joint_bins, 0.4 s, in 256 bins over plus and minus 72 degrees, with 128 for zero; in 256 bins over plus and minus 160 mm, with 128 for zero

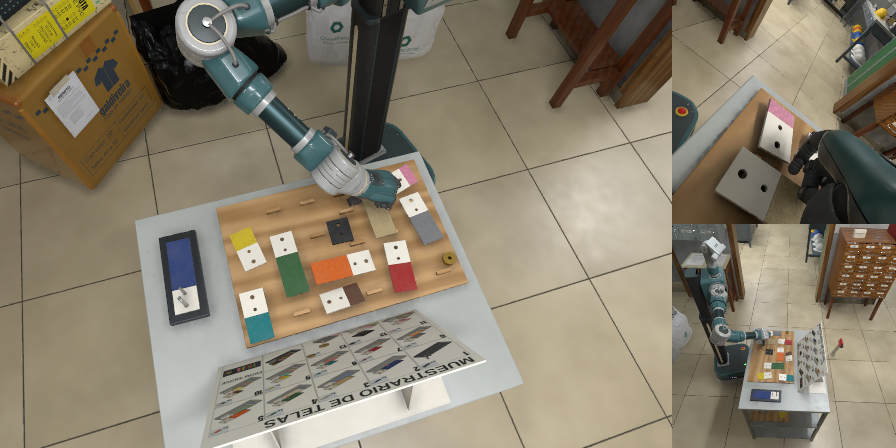R joints 74 92 -107 114 -63 42 103, 328 -304 25, -1 -1 -100, 25 97 -1, 35, tips 15 12 111, 15 82 112, 6 43 74, -10 41 66, -22 39 60. Torso joints 677. Base. Camera 694 -665 946, -35 25 -90, 53 85 3

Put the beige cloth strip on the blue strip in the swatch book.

127 127 127 127 128 127 127 80 129 131 125 129 125 125 128 128 128 128 128 128 128 128 128 128 128 128 128
